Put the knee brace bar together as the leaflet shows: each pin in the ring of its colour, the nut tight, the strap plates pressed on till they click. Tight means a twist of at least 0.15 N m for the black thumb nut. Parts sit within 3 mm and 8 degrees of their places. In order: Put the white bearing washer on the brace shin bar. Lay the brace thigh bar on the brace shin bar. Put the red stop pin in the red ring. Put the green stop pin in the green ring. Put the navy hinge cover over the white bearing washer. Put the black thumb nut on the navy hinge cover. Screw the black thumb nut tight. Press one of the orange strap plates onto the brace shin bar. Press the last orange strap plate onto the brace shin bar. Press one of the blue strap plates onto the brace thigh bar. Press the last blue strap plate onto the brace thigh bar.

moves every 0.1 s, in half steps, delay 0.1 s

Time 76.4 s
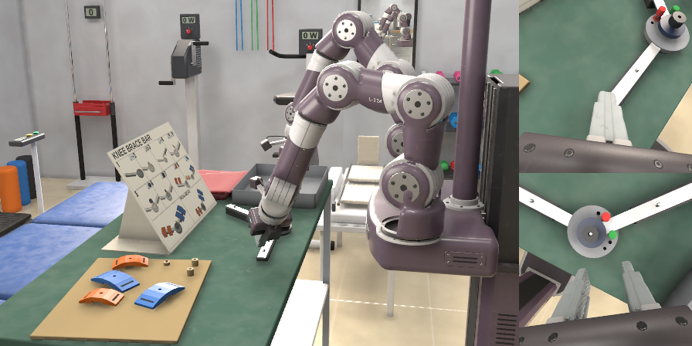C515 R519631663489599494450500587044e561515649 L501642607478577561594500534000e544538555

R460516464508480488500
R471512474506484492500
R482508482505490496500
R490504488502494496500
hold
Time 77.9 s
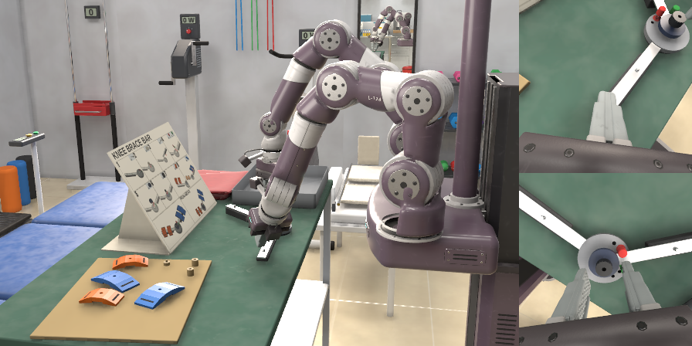C515 R510635655500600500438500578044e548520644 L501642607479577561594500534000e543537555

hold
hold
R503498499500456500500 L504512500
R503498499502412501500 L506524501501502498500
R500498500502398501500 L504526500
R500498500501396498500 L501520498
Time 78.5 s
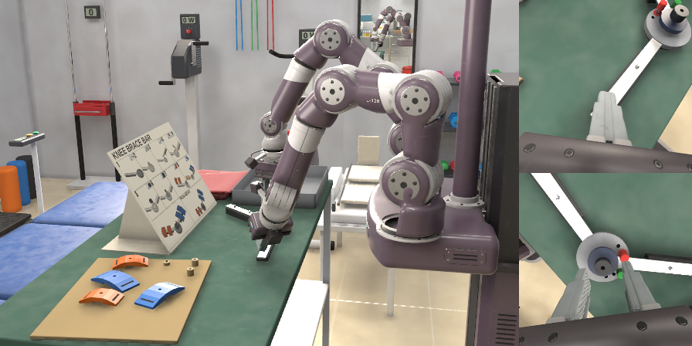C515 R510635655500600500411500546044e548520644 L502645607480577561594499533000e542539555

R503498499501396498500 L501512498
R503498499500396500500
R501500498500396500500 L503506499
R500500500502396501500
R500498500502396501500 L503506499498500499500
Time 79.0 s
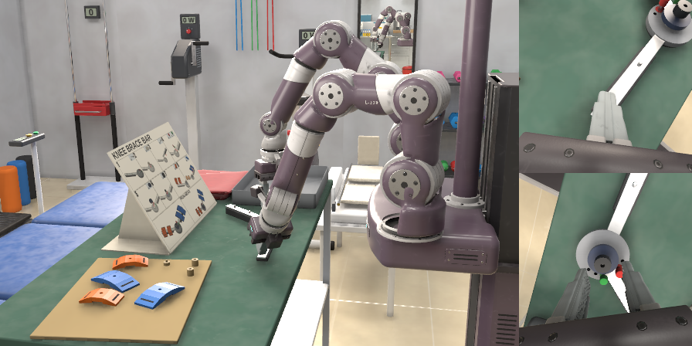C515 R510635655500600499412500452044e548520644 L502647607479576562594499533000e541542556

R501498498503398499500
R501498498501398498500
R500498500500396500500
R500498500500396500500
R500498500503396499500
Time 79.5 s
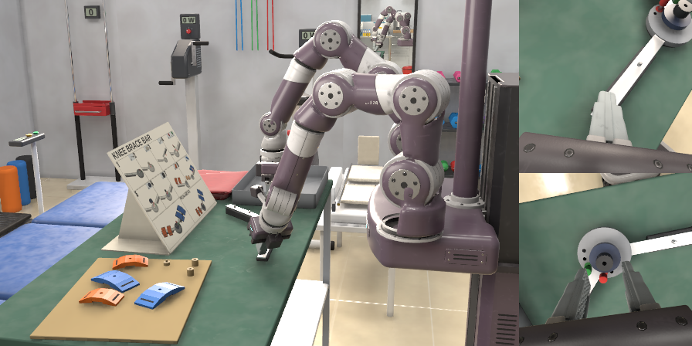C515 R510635655500600499490499400044e548520644 L502647607480576561594499533000e541541556

R503498499503396499500
R503498499500396500500
R501498498500396500500
R500498500502398501500
R500498500502398501500
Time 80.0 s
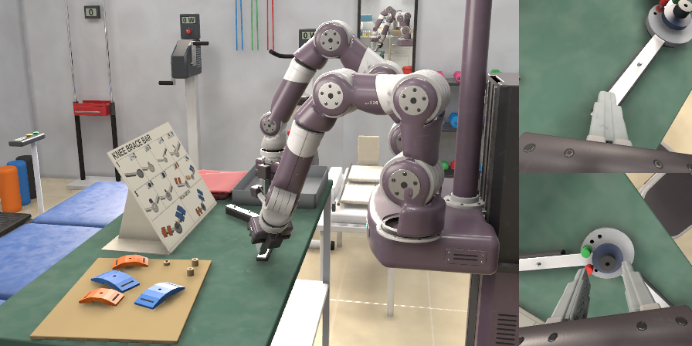C515 R510634655500600500583500444044e549520644 L502647607480576561594499533000e541541556

R503500499503396499500
R503500499503396499500
R501498498500396500500
R500498500500396500500
R500498500500396500500
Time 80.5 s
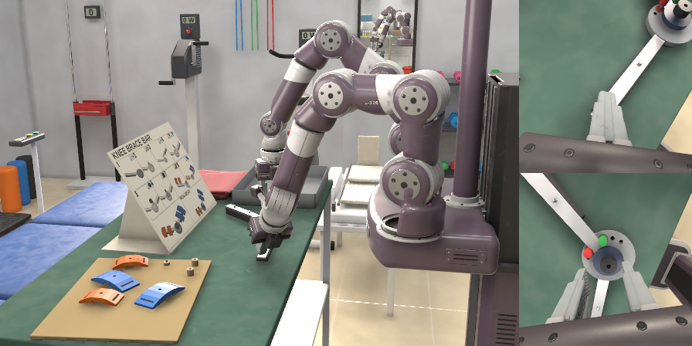C515 R510635655500600500596500529044e549520644 L502647607480576561594499533000e541541556

R500498500502396501500
R503500499502404501500
R505508498501440498500
R505518498501478498500
R505526498
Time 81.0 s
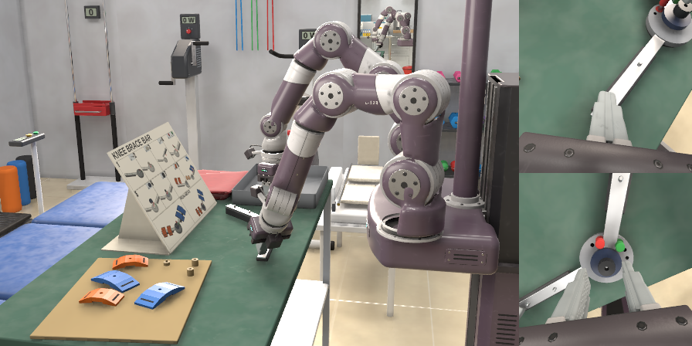C515 R511636655501600500550500587044e548521644 L502647607480576561594499533000e541541556

R505528498500500500500
R503522499
R501516498
R503508499
hold
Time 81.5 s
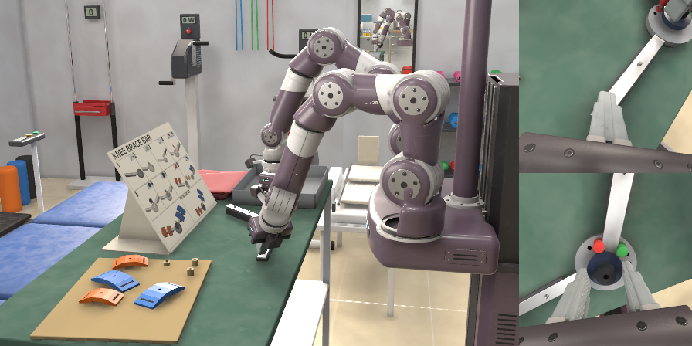C515 R511642655501600500549499587044e544525645 L502647607480576561594499533000e541541556

hold
hold
R500500500500500500474
hold
hold
R501498498
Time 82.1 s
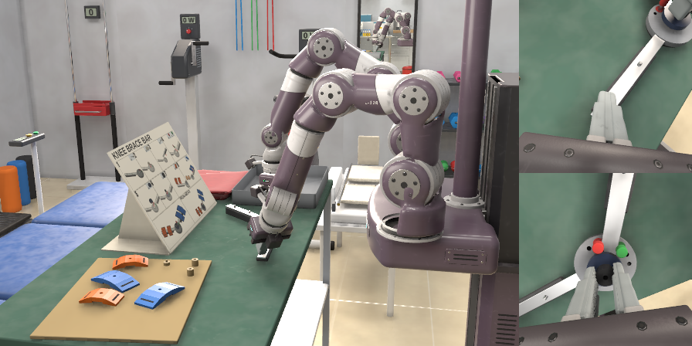C515 R511642655501600500549499587023e544525645 L502647607480576561594499533000e541541556

R501498498500524500500
R501498498500568500500
R501498498500600500500
R501498498500610500500
R501498498500610500500
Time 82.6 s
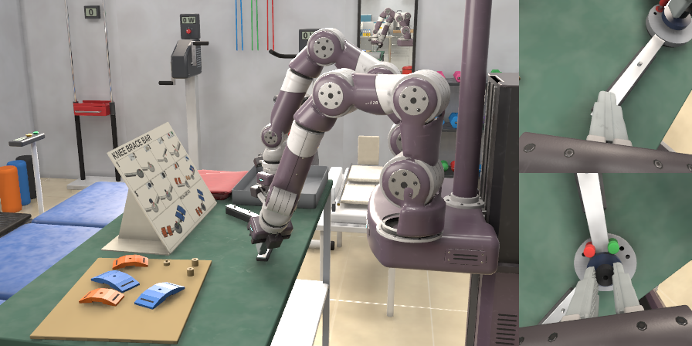C515 R511642655501600500587499549023e544525645 L502647607480576561594499533000e541541556

R501498498500610500500
R501498498500612500500
R501498498500612500500
R501498498500610500500
R501498498500610500500
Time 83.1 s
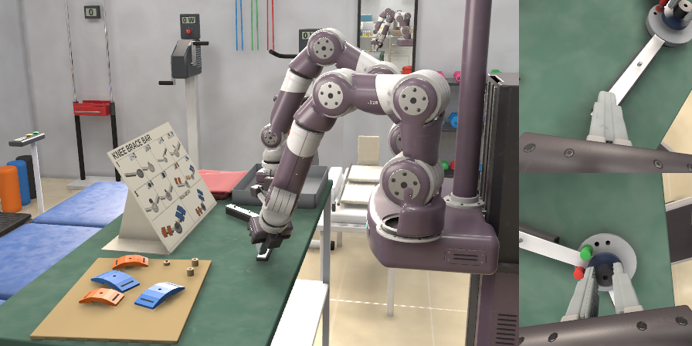C515 R511642655501600500591499458023e544525645 L502647607480576561594499533000e541541556

R501498498502610501500
R501498498502610501500
R501498498500610500500
R501498498499612502500
R501498498501612503500
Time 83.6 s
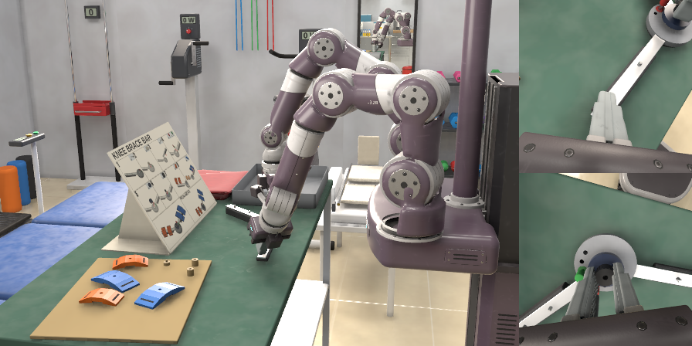C515 R511643655502600500511500401023e545525645 L502647607480576561594499533000e541541556

R501498498500610500500
R501498498500610500500
R501498498500610500500
R501498498500610500500
R501498498500612500500
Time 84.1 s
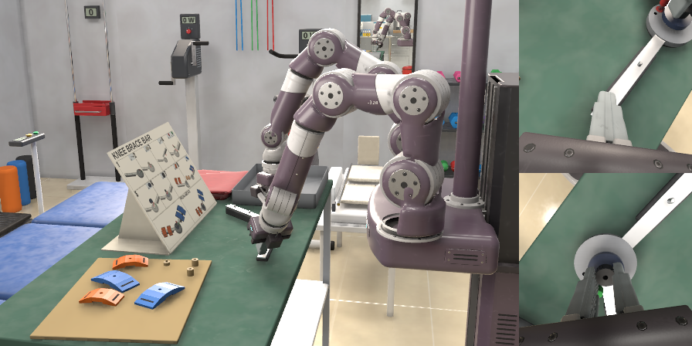C515 R512643655502600500414501449023e545525645 L502647607480576561594499533000e541541556

R501498498502612501500
R501498498502610501500
R501498498499610502500
R501498498499610502500
R501498498500610500500
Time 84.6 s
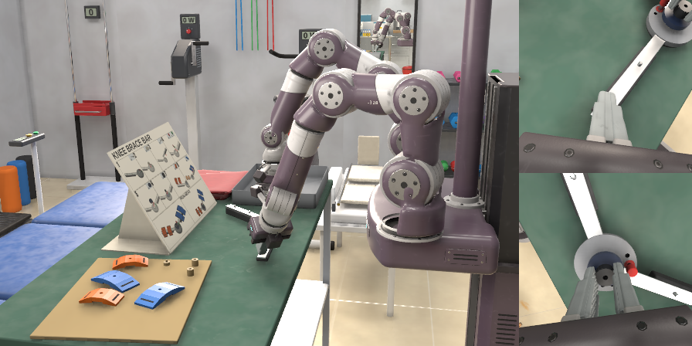C515 R512643655501600500408501540023e545525645 L502647607480576561594499533000e541541556

R501498498500612500500
R501498498502612501500
R499498497502610501500
R499498497500586500515
R501498498500542500508
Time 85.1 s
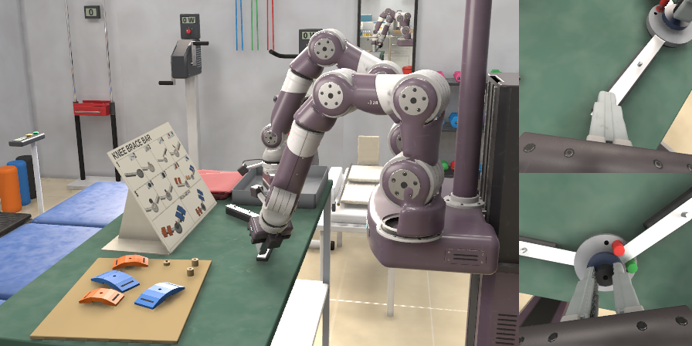C515 R512643655502600500488501599023e545525645 L502647607480576561594499533000e541541556

R500498500502510501500
hold
hold
hold
hold
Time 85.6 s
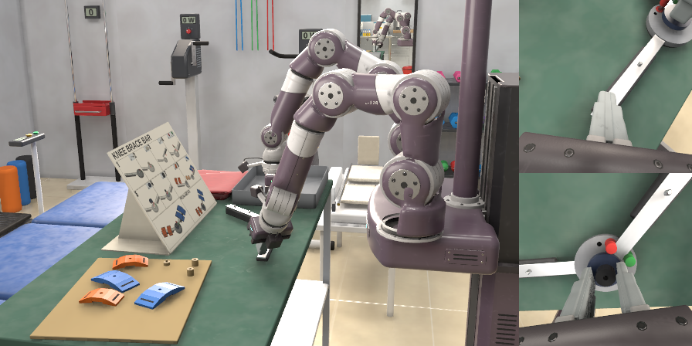C515 R511643655501600500506500600031e545525645 L502647607480576561594499533000e541541556

R501500498500454500500
R501500498500408500500
R501498498500390500500
R502498501500390500500
R502498501500390500500
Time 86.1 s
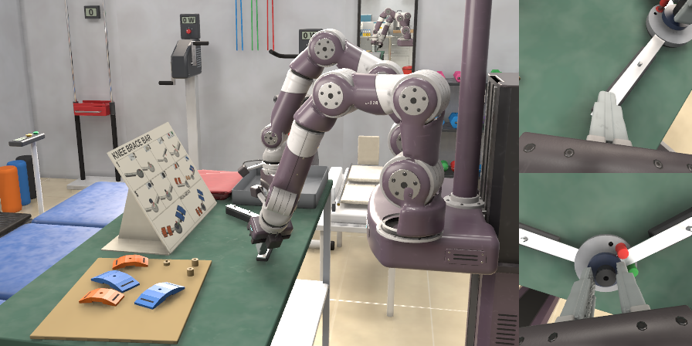C515 R511643655501600500454500589031e545525644 L502647607480576561594499533000e541541556

R500498500500388500500
R501498498498388499500
R501500498499390497500
R503500499500390500500
R503498499500390500500
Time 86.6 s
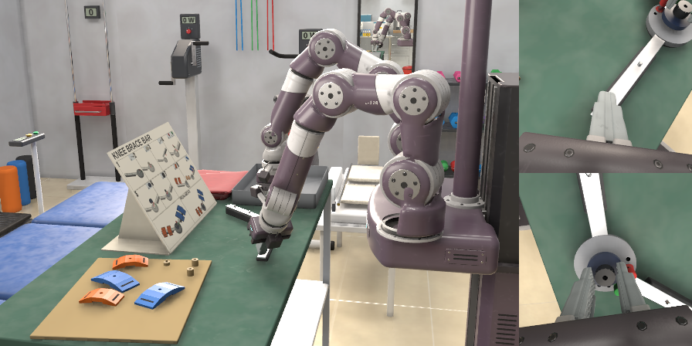C515 R511643655501600500400501505031e545525645 L502647607480576561594499533000e541541556

R502498501500390500500
R500498500500390500500
R501500498500390500500
R501498498501390498500
R500498500501390498500
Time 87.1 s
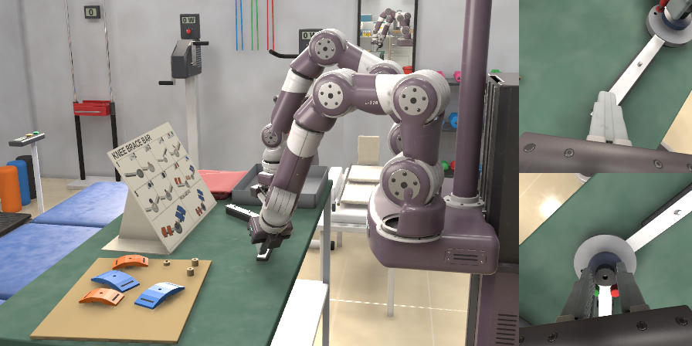C515 R512643655501600500454500411031e545525645 L502647607480576561594499533000e541541556

R500498500500388500500
R503500499500388500500
R503498499500390500500
R501498498500390500500
R500498500500390500500
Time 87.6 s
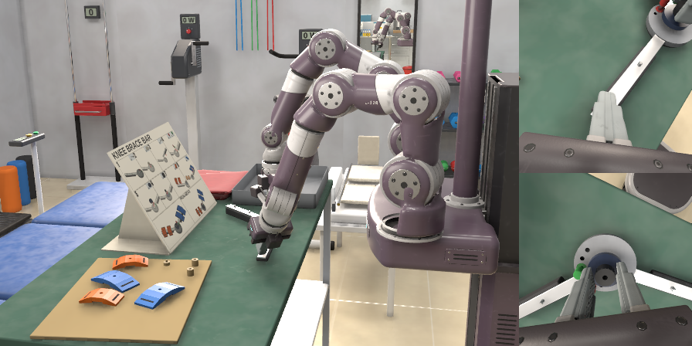C515 R512642655501600500545499411031e545525645 L502647607480576561594499533000e541541556

R500498500500390500500
R502498501500390500500
R503500499500390500500
R501500498500390500500
R500498500500388500500
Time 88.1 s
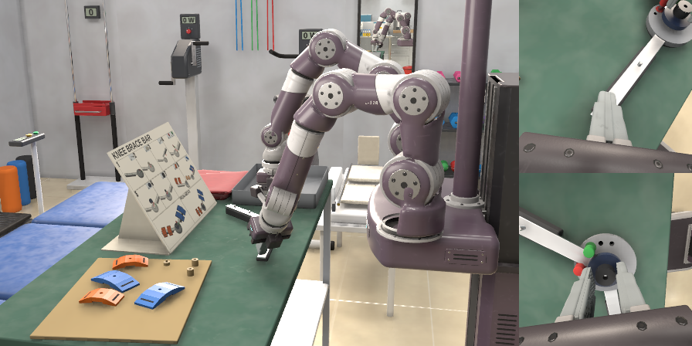C515 R512642655501600499600499493031e545525645 L502647607480576561594499533000e541541556

R500498500500388500500
R500498500500390500500
R501498498500398500500
R501498498499436502500
hold
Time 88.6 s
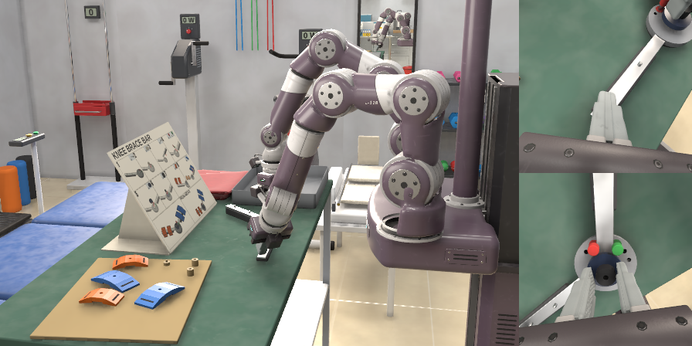C515 R511642655502600500558499582031e545526644 L502647607480576561594499533000e541541556

R502500501500496500500
R502500501500500500487
hold
R501498498
hold
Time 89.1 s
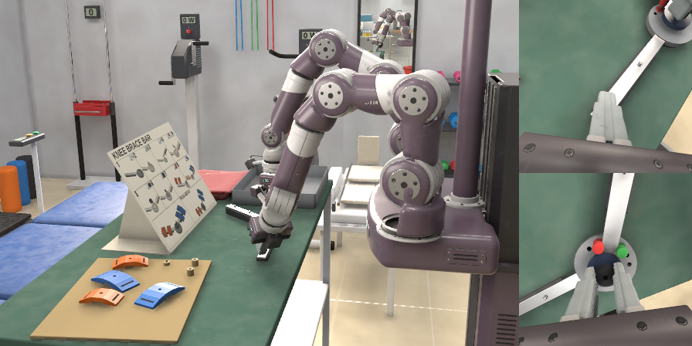C515 R511643655501600499549500587024e546526645 L502647607480576561594499533000e541541556

R501498498500508500500
R501498498500546500500
R501498498500588500500
R501498498502608501500
R501498498500610500500
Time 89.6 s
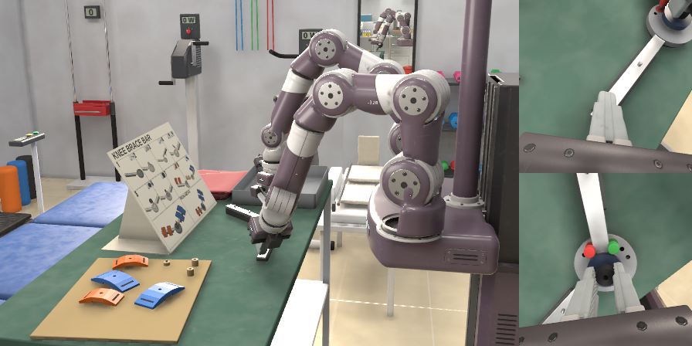C515 R511643655501600500587499549024e546525644 L502647607480576561594499533000e541541556

R501498498500610500500
R501498498500610500500
R501498498500610500500
R501498498500610500500
R501498498500610500500
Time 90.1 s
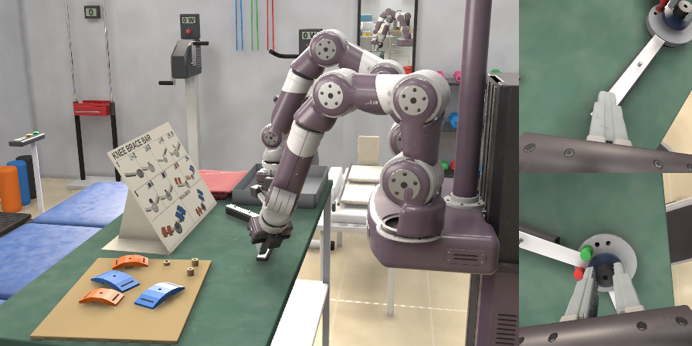C515 R512643655501600500591499459024e546526644 L502647607480576561594499533000e541541556

R501498498500612500500
R501498498500612500500
R501498498500610500500
R501498498499610502500
R501498498499610502500
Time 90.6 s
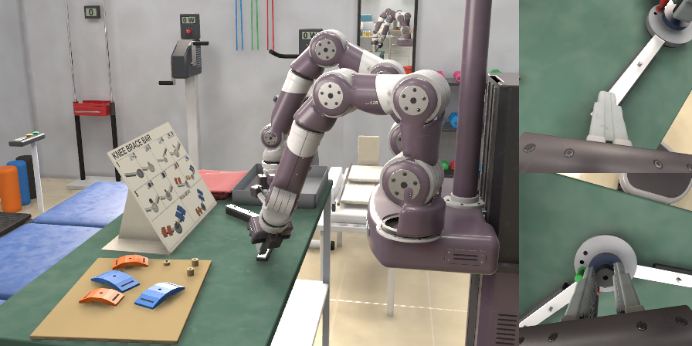C515 R512643655502600500511500401024e546526644 L502647607480576561594499533000e541541556

R501498498500610500500
R501498498500612500500
R501498498500612500500
R501498498500610500500e495496502 Le500504500
R500498500502610501500
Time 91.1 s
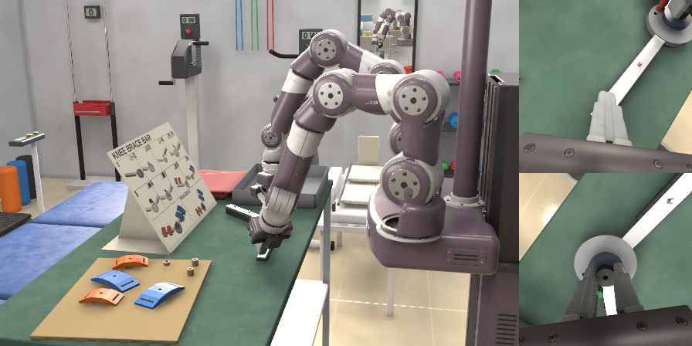C515 R512643655502600500419501441024e546526644 L502647607480576561594499533000e541541556

R500498500502610501500
R500498500500610500500
R500498500499610502500
R500498500501612503500
R500498500502612501500
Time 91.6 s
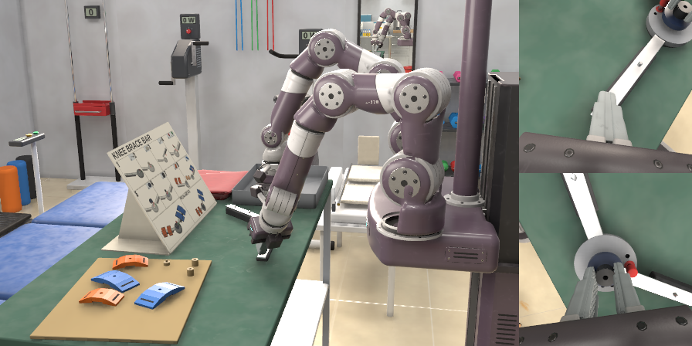C515 R512643655501600499408501539024e545525645 L502647607480576561594499533000e542542556

R501498498500610500500
R501498498500610500500
R501498498500610500500
R501498498502604501515
R501498498502564501507
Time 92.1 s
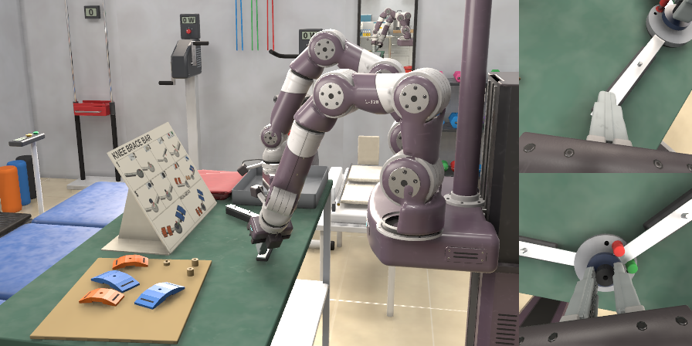C515 R511643655502600500487501599024e545526645 L502647607480576561594499533000e542542556

R501498498500522500500
hold
R502500501500500500500
hold
hold
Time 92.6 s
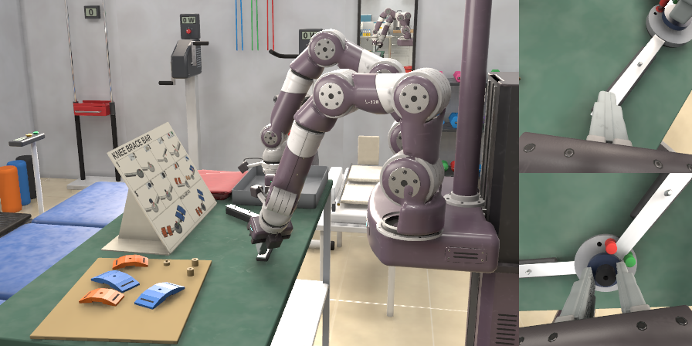C515 R511643655501600500506500600031e545526645 L502647607480576561594499533000e542542556

R501498498
hold
hold
hold
R500498500500454500500
R501498498500408500500
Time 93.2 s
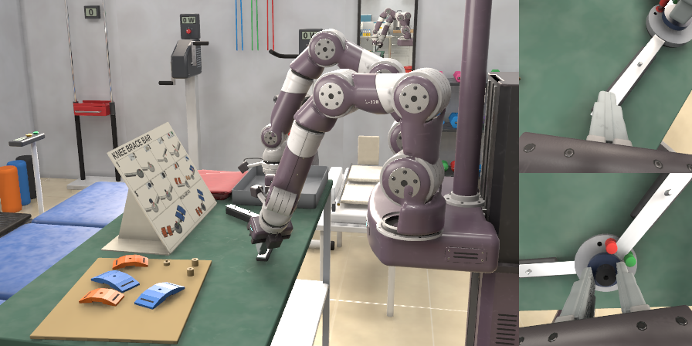C515 R511643655501600500502500600031e545525645 L502647607480576561594499533000e542542556

R503498499500390500500
R503498499500390500500
R500500500500390500500
R500500500500388500500
R500498500498388499500
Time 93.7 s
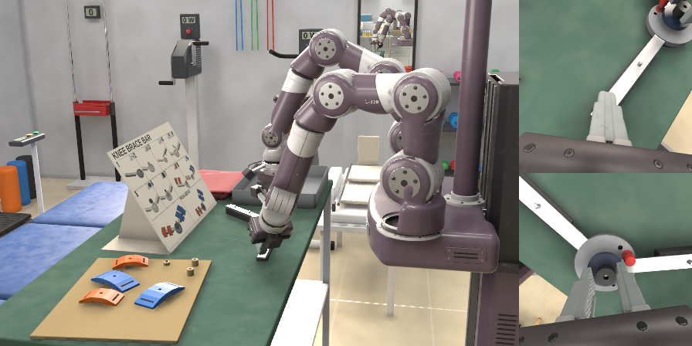C515 R511643655501600500422501562031e545525644 L502647607480576561594499533000e542542556

R503498499500390500500
R503498499500390500500
R501498498501390498500
R500498500501390498500
R500500500500390500500
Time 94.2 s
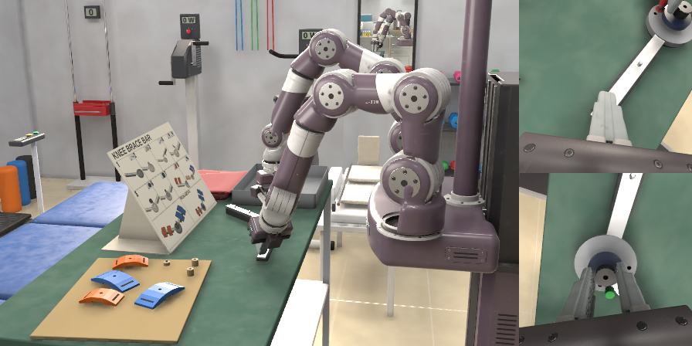C515 R512642655501600500407501464031e546525644 L502647607480576561594499533000e542542556

R500498500500390500500
R501498498500390500500
R501498498500388500500
R502500501501388498500
R502498501501390498500
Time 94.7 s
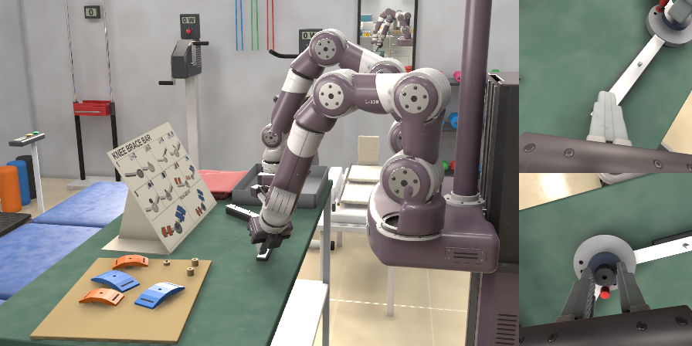C515 R511642655501600500484500401031e546525644 L502647607480576561594499533000e542542556

R501498498500390500500
R501498498500390500500
R500498500500390500500
R500498500500390500500
R503500499500390500500
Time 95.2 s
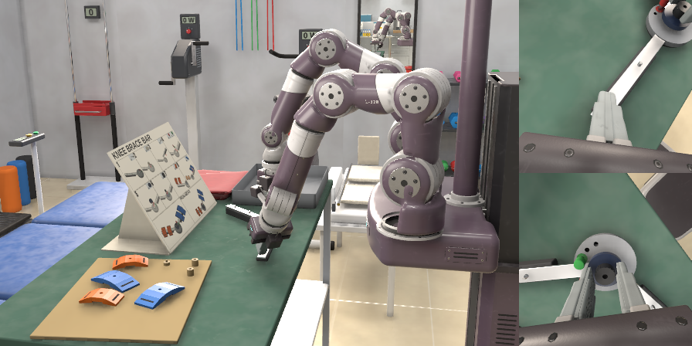C515 R511642655501600500577499436031e546525644 L502647607480576561594499533000e542542556

R503500499500388500500
R500498500500390500500
R500498500500390500500
R501498498500390500500
R501498498500390500500
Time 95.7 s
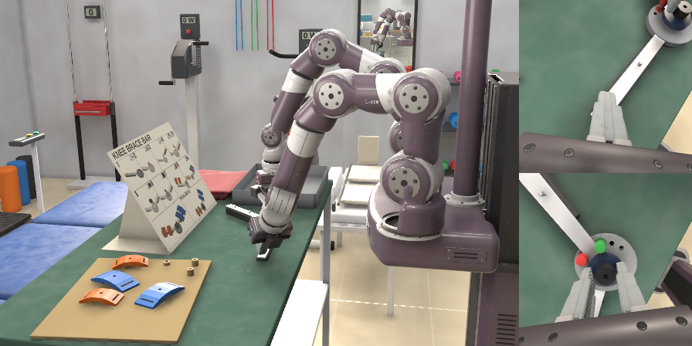C515 R511642655501600499594499534031e546526645 L502647607480576561594499533000e542542556

R500498500500396500500
R502498501500436500500
R502500501500478500500
hold
R501498498500500500487
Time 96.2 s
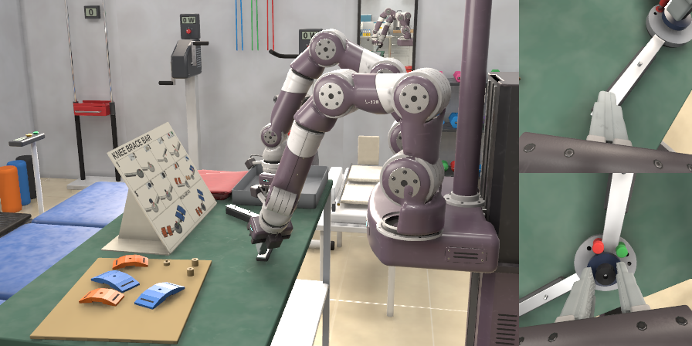C515 R512642655502600500549499587031e546526645 L502647607480576561594499533000e542542556

R501498498
hold
hold
R501498498500508500500
R501498498502546501500
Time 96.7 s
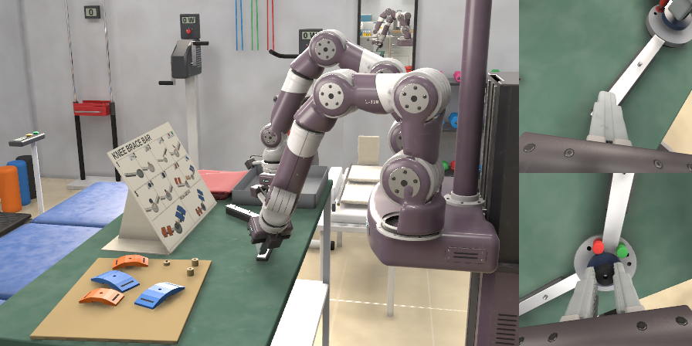C515 R512642655502600500550499587024e546526645 L502647607480576561594499533000e542542556

R501498498501588503500
R501498498500608500500
R501498498500610500500
R501498498500610500500
R501498498500610500500
